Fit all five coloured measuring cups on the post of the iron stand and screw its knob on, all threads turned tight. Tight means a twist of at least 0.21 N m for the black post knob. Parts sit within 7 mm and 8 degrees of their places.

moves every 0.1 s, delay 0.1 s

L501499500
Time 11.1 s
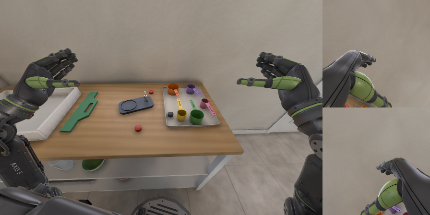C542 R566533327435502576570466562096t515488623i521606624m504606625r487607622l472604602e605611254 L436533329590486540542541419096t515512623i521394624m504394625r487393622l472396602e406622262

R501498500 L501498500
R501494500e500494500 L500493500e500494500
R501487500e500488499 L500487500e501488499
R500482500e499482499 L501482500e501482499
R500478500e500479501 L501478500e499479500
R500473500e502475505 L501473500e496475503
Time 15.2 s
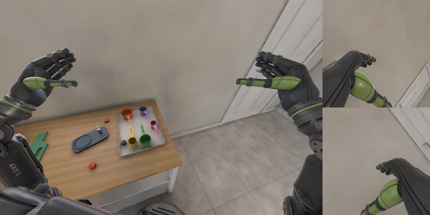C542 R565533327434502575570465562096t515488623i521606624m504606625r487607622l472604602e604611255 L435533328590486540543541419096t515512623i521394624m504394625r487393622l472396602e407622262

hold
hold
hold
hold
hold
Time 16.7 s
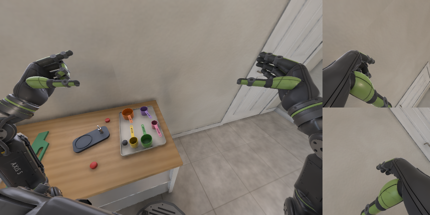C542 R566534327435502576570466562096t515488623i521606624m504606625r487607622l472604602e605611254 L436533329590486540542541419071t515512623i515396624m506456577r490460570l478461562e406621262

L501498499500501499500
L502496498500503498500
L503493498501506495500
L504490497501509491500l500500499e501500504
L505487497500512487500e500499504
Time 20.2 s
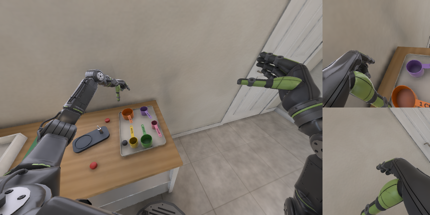C542 R566534327435502576570466562096t515488623i521606624m504606625r487607622l472604602e605611253 L436610402514599503464508407071t515512623i515396624m506456574r490460567l479461559e407585308

L499501491490495494500e500494503
L500499494495497497500
hold
L500499498499500500500
hold
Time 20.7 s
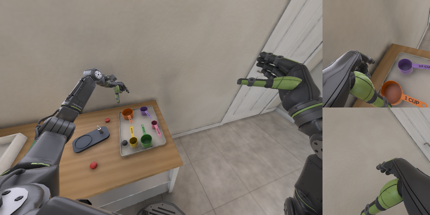C542 R566534327435502576570466562096t515488623i521606624m504606625r487607622l472604602e605611253 L436610400520598493469500405071t515512623i515396624m506456574r490460567l479461559e407584309

hold
hold
hold
L501497498
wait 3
L501519498t500497501i500503501r500500499
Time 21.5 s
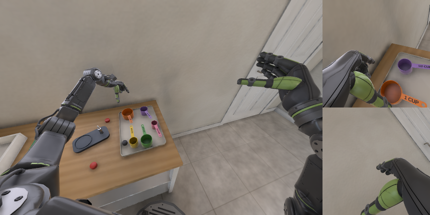C542 R566534327435502576570466562096t515488623i521606624m504606625r487607622l472604602e605611253 L436610400520598493469500405071t515512623i515396624m506456574r490460567l479461559e407584309

L501540498t500492502i500508502m500500497r500500498l500499498
L501550498t500498501i500499500m500501500r500499500l500499500
L501545499501500500500t500501500m500500501l500500501
L501528499r500500501
hold
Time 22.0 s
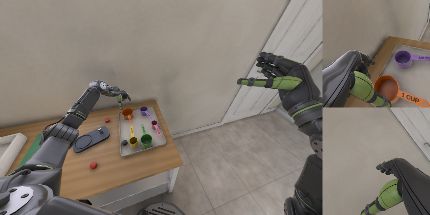C542 R566534327435502576570466562096t515488623i521606624m504606625r487607622l472604602e605611253 L436631399520598493469500405068t515510624i515397625m506457574r490459566l479461559e409592305

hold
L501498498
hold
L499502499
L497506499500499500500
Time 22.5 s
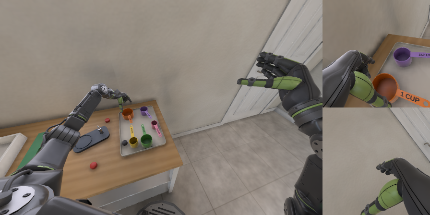C542 R566533327435502576570466562096t515488623i521606624m504606625r487607622l472604602e605611253 L436632399520598494469500405069t515510624i515396624m506456575r490460566l479461560e409592305

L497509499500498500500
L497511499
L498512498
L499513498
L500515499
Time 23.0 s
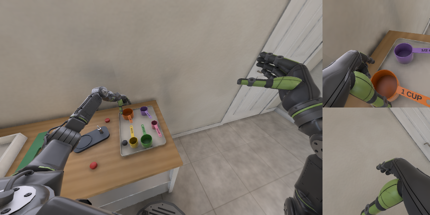C542 R566534327435502576570466562096t515488623i521606624m504606625r487607622l472604602e605611253 L434639399520598494470500404069t515510624i515396624m506456575r490460566l479461560e410594305

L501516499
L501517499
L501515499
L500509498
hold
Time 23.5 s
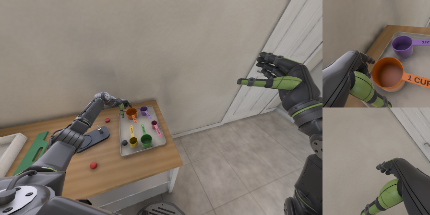C542 R566534327435502576570466562096t515488623i521606624m504606625r487607622l472604602e604611253 L435647399520598494470500404069t515510624i515396624m506456575r490460566l479461560e412597304

hold
hold
L500485499
L500472499
L500468499
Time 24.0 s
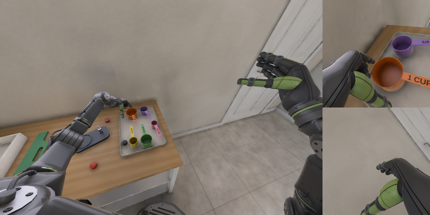C542 R566534327434502576570466562096t515488623i521606624m504606625r487607622l472604602e604611253 L434642399520598494471500404069t515510624i515396624m506456575r490460566l479461560e410595304

L501473498
L501483499
hold
hold
hold
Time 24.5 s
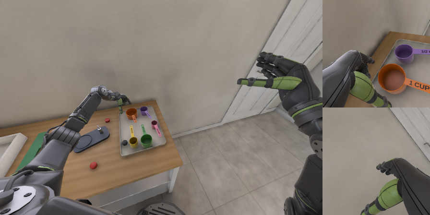C542 R566534327435502576570466562096t515488623i521606624m504606625r487607622l472604602e604611253 L434635399520598494471500404069t515510624i515396624m506456575r490460566l479461560e409593305

L515499500
L527499501
L522498500
L508498499500499500500
hold
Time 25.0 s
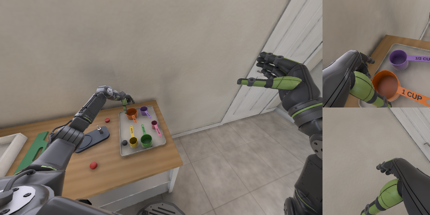C542 R566534327435502576570466562096t515488623i521606624m504606625r487607622l472604602e604611253 L442635400520598494471500404069t515510624i515396624m506456575r490460566l479461560e411594306

hold
hold
hold
L500502499
L500505499
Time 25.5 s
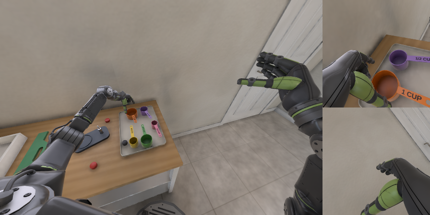C542 R566534327435502576570466562096t515488623i521606624m504606625r487607622l472604602e604611253 L442636400520598494471500404069t515510624i515396624m506456575r490460566l479461560e412595306

L500507499
L499508500
L499509499
L500510499501501500500
L501512499
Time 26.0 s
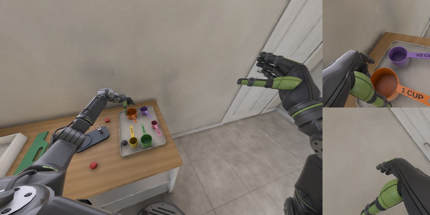C542 R566534327435502576570466562096t515488623i521606624m504606625r487607622l472604602e604611253 L441641400520598494471500404069t515510624i515396624m506456575r490460566l479461560e413596306

L501513499
L501513499
L500511499
L500506498
hold
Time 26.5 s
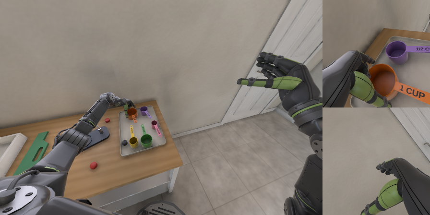C542 R566534327435502576570466562096t515488623i521606624m504606625r487607622l472604602e604611253 L441648400520598494470500405069t515510624i515396624m506456575r490460566l479461560e415598305

L501499499
hold
Lt500493501i500508501
L500498499
Lt500493501i500507501
Lt500496500i500505500
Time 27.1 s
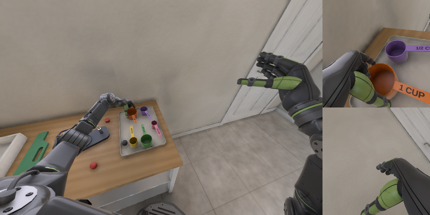C542 R566534327435502576570466562096t515488623i521606624m504606625r487607622l472604602e604611253 L442648400520598494470500405058t515504625i515404625m506456575r490460566l479461560e415598305

Lt500496500i500505500
Lt500499500i500502500m500500499
Lt500493501i500506501m500500498r500500498l500500498
Lt500487502i500512502m500500497r500500497
L500496499t500485502i500514502m500500497l501500497
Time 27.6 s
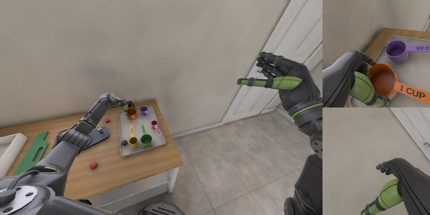C542 R566534327435502576570466562096t515488623i521606624m504606625r487607622l472604602e604611253 L441647400520598494470501405056t515502625i515406625m506456573r490460565l479461559e415598305

L500486499t500485501i500515501m500500497r500500497l501499497e495493502
L500473499m500500497r500500497
L500459498m500500497l500500498
L499451497500499500500t500485501m500500497r500500497l500500498
L491455491500493500500
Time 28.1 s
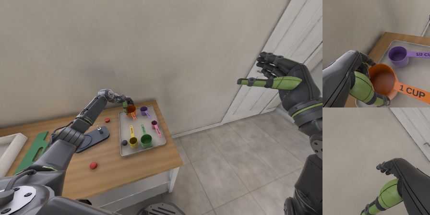C542 R566534327434502576570466562096t515488623i521606624m504606625r487607622l472604602e604611253 L441632400520598495471501404055t515502625i515407626m506456568r491460561l479460555e410593306

L482467482499486500500m500500497r500500497l500499498
R500499498 L469481471499478500500
L461491463499471500500i501514501m500500497r499499498l500499498
L457496459499468499500
L458496459500467499500m500499498
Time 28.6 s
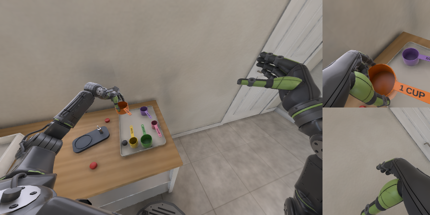C542 R566533327434502575570465562096t515488623i521606624m504606625r487607622l472604602e605611253 L425622385520598503514500401055t515502625i515407626m506456564r490459557l479459552e391590289

L458496460500467500500r500499499l500499499
L458497460499467500500
L458499460499467500500
L458501460499467500500r500498499e476450474
L465502466499473500500e482427488
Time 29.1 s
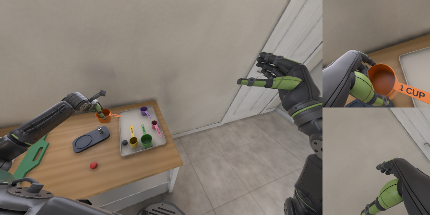C542 R566534327434502576570466562096t515488623i521606624m504606625r487607622l472604602e605611253 L405621367516598514563501422056t515502625i515407626m506455563r490459557l478458551e375573271

Re499500501 L473501473499478500500e493417502
L476501476499480500500e502433505
L471500473499477500500e505451501
L465502466499472500500
L463503465499472501500
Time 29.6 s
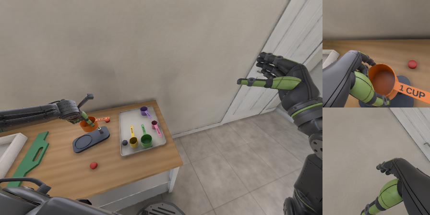C542 R567534327435502576570466562096t515488623i521606624m504606625r487607622l472604602e604611253 L388623352509598519590501456056t515502625i515407626m506455563r490457556l478458551e375540271

L470506471500477501500
L482510481500485500500
L492513492499493500500
L499512498
hold
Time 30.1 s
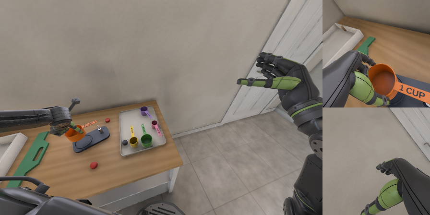C542 R566534327434502576570466562096t515488623i521606624m504606625r487607622l472604602e605611254 L377628342502598520599501485056t515502625i515407626m506455563r490457556l478458551e375540270

hold
hold
hold
L501499499501500500500
L501500499502500500500
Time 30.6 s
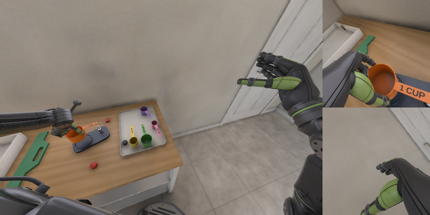C542 R567534327435502576570466562096t515488623i521606624m504606625r487607622l472604602e605611254 L377629342502598520599501484056t515502625i515407626m506455563r490457556l478458551e375540270

L502500499502500501500
L502500499502501501500
L502500499502501500500
L501500498502500500500
L501501499
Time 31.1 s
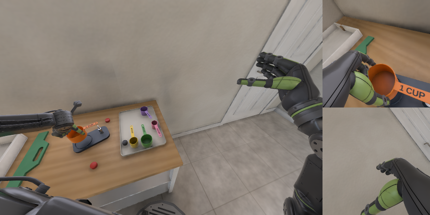C542 R567534327434502576570466562096t515488623i521606624m504606625r487607622l472604602e605611253 L377630343502597524599502484056t515502625i515407626m506455563r490457556l478458551e375541270

L501502499
L501503499
L501503499
L501503499
L500503498
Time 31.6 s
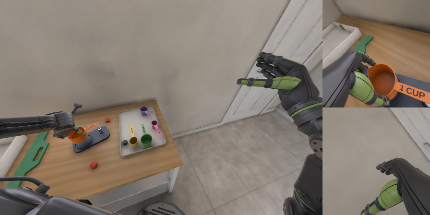C542 R566534327435502576570466562096t515488623i521606624m504606625r487607622l472604602e605611253 L378632343502597524599502484056t515502625i515407626m506455563r490457556l478458551e375543270

L500502498
L501502499
hold
L501501499
L501501499
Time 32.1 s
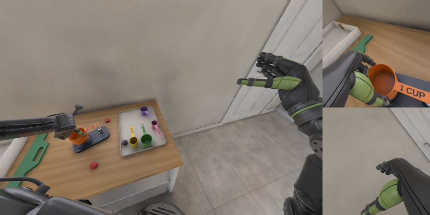C542 R567534327435502576570466562096t515488623i521606624m504606625r487607622l472604602e605611253 L377634343502597524599502484056t515502625i515407626m506455563r490457556l478458551e374545270

L501501499
hold
hold
hold
L500499498501500500500
hold
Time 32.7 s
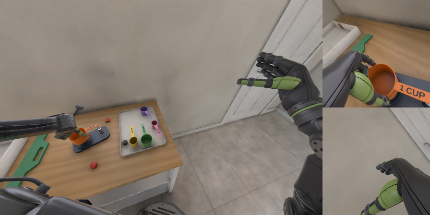C542 R567534327435502576570466562096t515488623i521606624m504606625r487607622l472604602e605611253 L378635343502597524599502484056t515502625i515407626m506455563r490457556l478458551e374545270

hold
L501499499
hold
L500499499
L500500499
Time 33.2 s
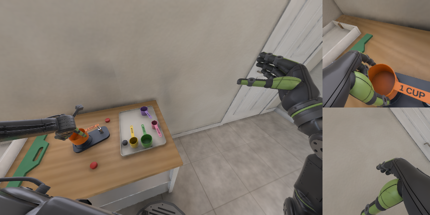C542 R567534327435502576570466562096t515488623i521606624m504606625r487607622l472604602e605611253 L377635342502597525599502484056t515502625i515407626m506455563r490457556l478458551e374545270

L501501499
L501501499
L501501499
L501502499
L501502499
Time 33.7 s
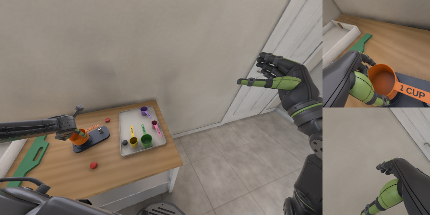C542 R567534327435502576570466562096t515488623i521606624m504606625r487607622l472604602e605611253 L377636343502597525599502484056t515502625i515407626m506455563r490457556l478458551e374547270

L500502499
L500502499
L501503499
L501504499
L501504499
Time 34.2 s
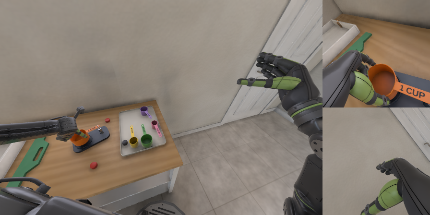C542 R567534327434502576570466562096t515488623i521606624m504606625r487607622l472604602e605611253 L377639343502597525599502484056t515502625i515407626m506455563r490457556l478458551e374550270

L500503499
L500503499
L501504498
L501504498
L501503499
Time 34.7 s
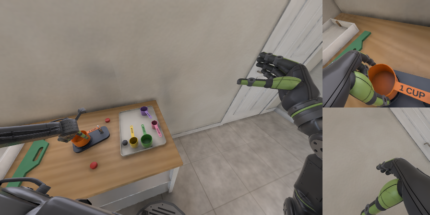C542 R567534327434502576570466562096t515488623i521606624m504606625r487607622l472604602e605611253 L377641343502597525599502484056t515502625i515407626m506455563r490457556l478458551e374553270

L500503499
L500503499
hold
hold
L501498499
